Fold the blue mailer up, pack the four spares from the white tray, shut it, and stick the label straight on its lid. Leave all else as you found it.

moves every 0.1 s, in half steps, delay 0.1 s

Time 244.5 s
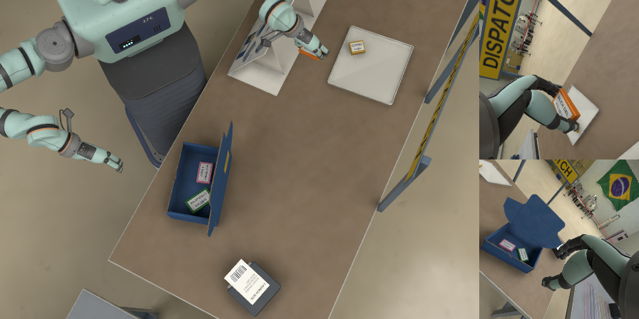C572 R394829349513599495592486463050t513508604i517570605m504571605e297793382 L528844434514597522415500553062t513497605i517422607m504424605e525791506

L450500481500506500500
L462500484500504503500
L463500486500504503500e498468462
L460500483500506503500e481432454
L457498481499506502500e457392447
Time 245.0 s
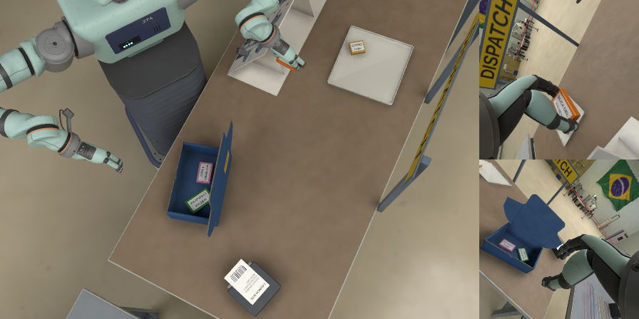C572 R394828349513599495592486463050t513508604i517570605m504571605e297793382 L514845428515597522418500557062t513497605i517422607m504424605e525782494

L450496481500504500500e424360427
L443494476501504498500e413370416
L435494470500506500500e409402411
L417498464499508502500e389414401
L406502463499510502500e399444404
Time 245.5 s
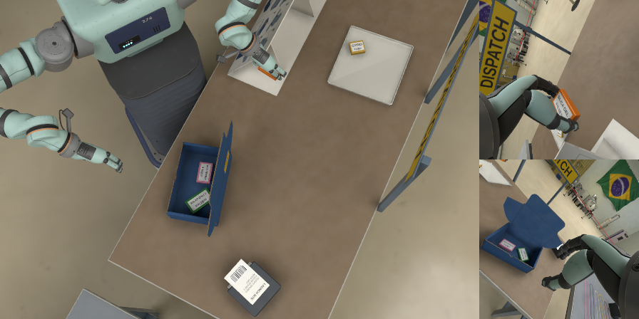C572 R393829348513599495592486463050t513508604i517570605m504571605e297793382 L498845420516596521421500562062t513497605i517422607m504424605e499750470

L399504461500512500500e444488414
L401502460499512502500e472514420
L402502458499512502500e478524422
L403504456500512503500e465522422
L406508449499512504500e447518427
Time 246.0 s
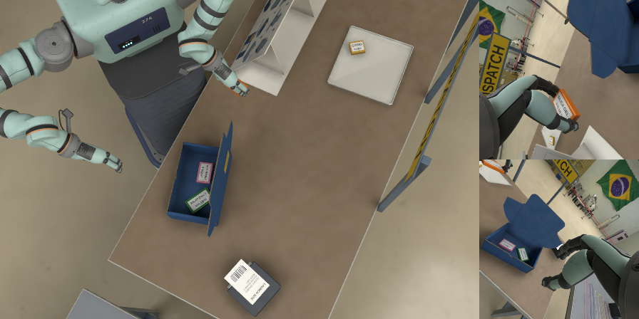C572 R393829348513599495592486463050t513508604i517570605m504571605e297793382 L471846409520596519428501570062t513497605i517422607m504424605e485751448

L415514440498510503500e442522430
L439528428500510503500
L461540415500510503500
L474544410498508503500
L482548410498508503500
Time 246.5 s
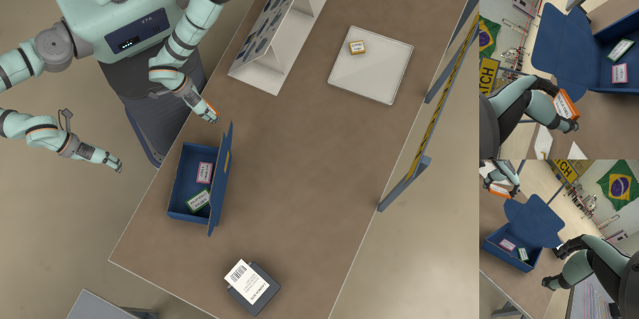C572 R393829348513599495592486463050t513508604i517570605m504571605e297793382 L453854389520596518435500576062t513497605i517422607m504424605e473761429

L483548408499508502500
L483546408497508500500
L483546408497508500500
L483548408497508500500
L483548408499506502500
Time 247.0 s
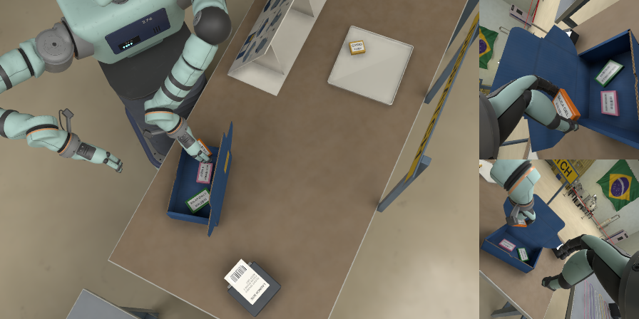C572 R393829348513599495592486463050t513508604i517570605m504571605e297793382 L448868363521596517440500580062t513497605i517422607m504424605e467781414

L484552409499506502500
L487562419496506502500
L490572436496506502500
L496584462497504500500
L501588486e486598495
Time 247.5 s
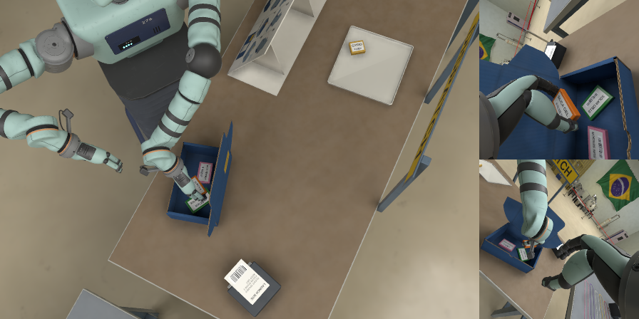C572 R393829348513599495592486463050t513508604i517570605m504571605e297793382 L443886341522596515444499583062t513497605i517422607m504424605e458808407

L504574498e500590500
L506558502e506576505
L506546505e505562506
L506530505e502546507
L505512504
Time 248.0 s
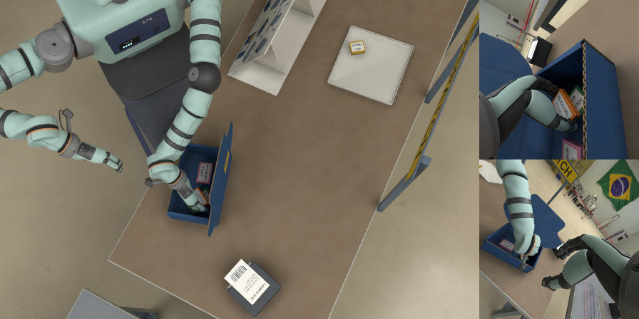C572 R393829348513599495592486463050t513508604i517570605m504571605e297793382 L443903340522597515444500583062t513497605i517422607m504424605e458826408

hold
hold
hold
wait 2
L502496507
hold
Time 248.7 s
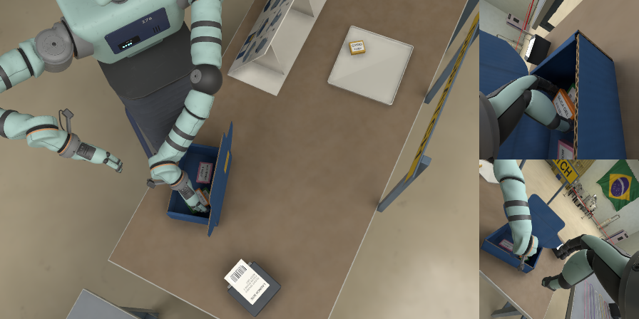C572 R393829348513599495592486463050t513508604i517570605m504571605e297793382 L443905340521597514444500583062t513497605i517422607m504424605e459826408

hold
Lm500506500
Lt500497500m500503500
Lt500501500m500499500
L502478504i500499500e510496500
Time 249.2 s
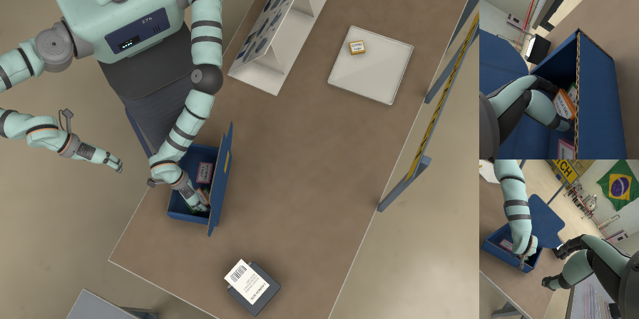C572 R393829348513599495592486463050t513508604i517570605m504571605e297793382 L444904340521597514444500583063t513498605i517422607m504423605e459826408

L502452504e521482498
L502428504i500499500
L502408504t500501500i500499500m500499500
L503402520501496498500t500505500i500496499m500495500
L508408543503490500500t500502500i500501500m500499500
